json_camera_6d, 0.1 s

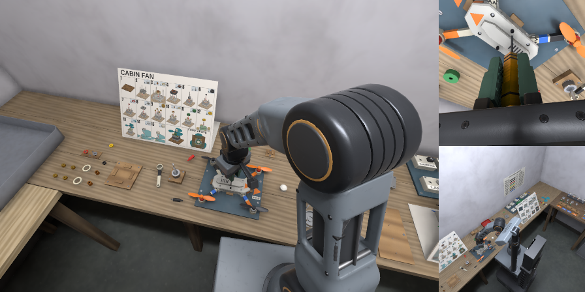R 43 91 700, 0 61 79, -77 50 -39, 17. Base. Head 8 52. Camera 748, 0 -62 -79
{"arm": {"position": [0.043, 0.091, 0.700], "rotation": [0.633, 0.612, -0.474, -0.774, 0.498, -0.391], "gripper": 0.017}, "base": [0.000, 0.000, 0.000], "head": [0.141, 0.908]}

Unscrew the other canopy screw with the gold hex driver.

{"arm": {"position": [0.043, 0.095, 0.706], "rotation": [0.660, 0.594, -0.460, -0.751, 0.519, -0.407], "gripper": 0.000}, "base": [0.000, 0.000, 0.000], "head": [0.141, 0.908]}
